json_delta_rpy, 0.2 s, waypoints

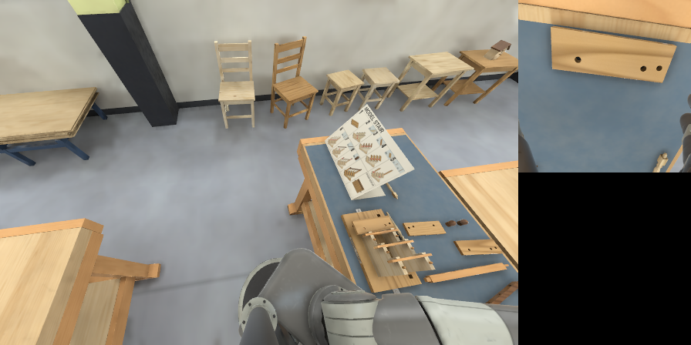R 85 -578 89, 0 2 -100, -78 63 2, 152, tips 0 -106 168, 30 103 170, 0 103 170, -30 103 171. Base. Camera -6 199 867, 42 33 -84, 62 -78 0

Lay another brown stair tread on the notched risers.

{"arm": {"position": {"x": -19.0, "y": -3.7, "z": -22.2}, "rotation": {"roll": -0.3, "pitch": 0.4, "yaw": -4.5}, "thumb": {"thumb_x": 0.0, "thumb_y": -0.2, "thumb_z": -0.1}, "index": {"index_x": 0.0, "index_y": 0.1, "index_z": -0.1}, "middle": {"middle_x": 0.0, "middle_y": -0.3, "middle_z": -0.2}, "ring": {"ring_x": 0.0, "ring_y": -0.1, "ring_z": 0.1}}, "base": {"forward": 0.2, "left": 0.0, "turn_left": 0.0}}
